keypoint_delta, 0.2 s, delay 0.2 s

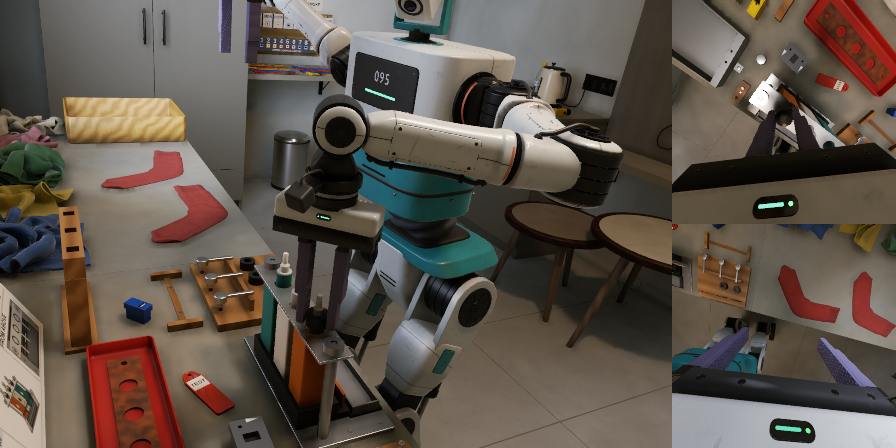R -197 167 1264, 0 100 0, -54 0 84, 128. L 18 411 638, -1 100 0, -95 -1 30, 31. Base. Camera 1362, 4 40 92, 99 -10 0

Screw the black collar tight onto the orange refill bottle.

R500500500 L500500500489500508511500492 B500500500
